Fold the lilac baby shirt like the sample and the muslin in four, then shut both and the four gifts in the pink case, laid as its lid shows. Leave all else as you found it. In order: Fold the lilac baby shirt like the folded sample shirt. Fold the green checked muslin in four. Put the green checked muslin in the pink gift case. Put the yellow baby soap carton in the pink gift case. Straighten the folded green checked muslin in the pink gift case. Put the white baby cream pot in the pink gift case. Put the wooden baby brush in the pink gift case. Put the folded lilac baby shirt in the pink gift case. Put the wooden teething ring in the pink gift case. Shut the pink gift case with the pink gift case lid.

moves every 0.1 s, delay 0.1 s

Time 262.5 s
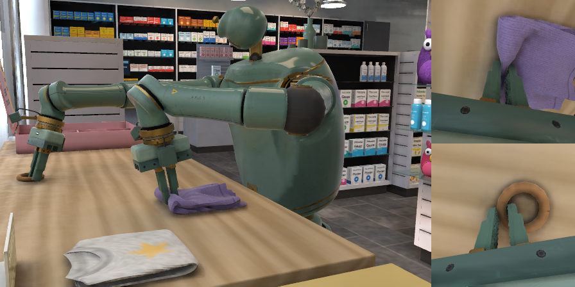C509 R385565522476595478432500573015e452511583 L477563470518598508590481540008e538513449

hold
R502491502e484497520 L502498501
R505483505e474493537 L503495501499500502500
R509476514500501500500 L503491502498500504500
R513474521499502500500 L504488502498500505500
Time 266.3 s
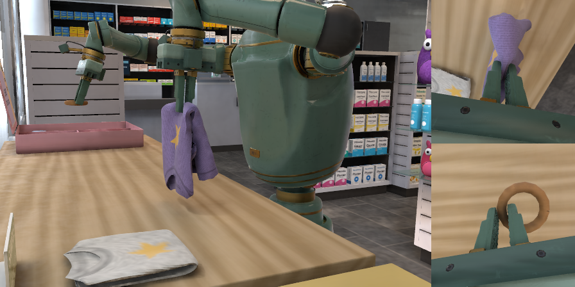C509 R399517572471594483450500587015e444473648 L483514473494600498591506540008e554475453

R501480501e506483497 L501479501500500500500e500478505
R500479500e506482496 L500479500e500477505
R500482500e506483496 L500481500e500478505
R500487501e505487496 L500486500500500500500e500481504
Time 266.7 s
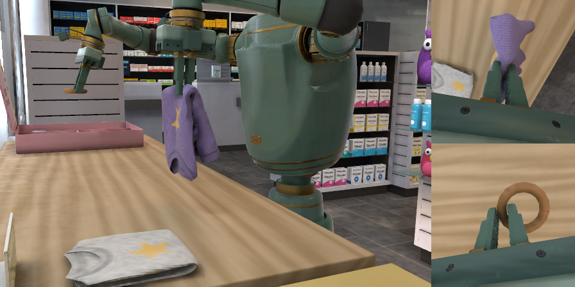C509 R399509572471594483450500587015e446467647 L483506473495600498591506540008e554468454

R500494500500500500500e502496496
R500499500
hold
R500498500500500500500 L500498499500500500500
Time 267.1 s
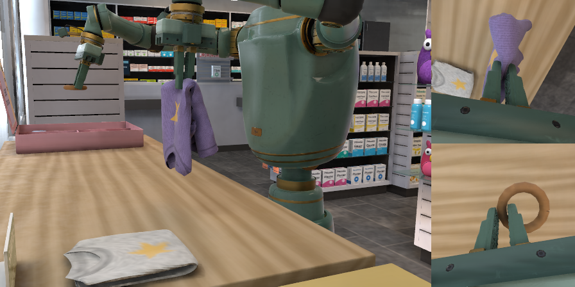C509 R399508572471594484451500587015e447464646 L483504473495600498591505540008e555463455

hold
hold
hold
R500499501 L500499501
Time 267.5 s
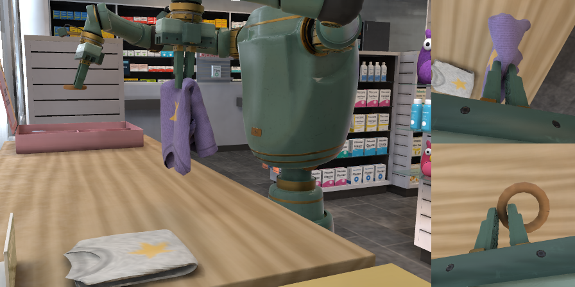C509 R399508572472594484450500587015e447464646 L483504472495600498591505540008e554463455

hold
hold
hold
hold
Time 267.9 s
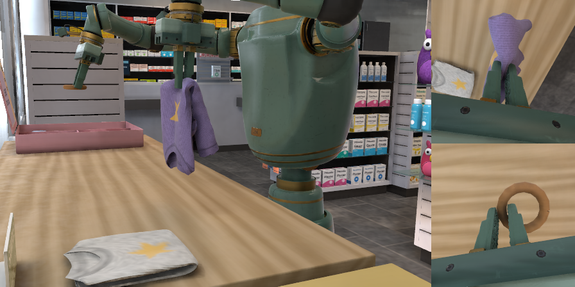C509 R399508572472594484450500587015e447464646 L483504473495600498591505540008e554463455

hold
hold
hold
hold
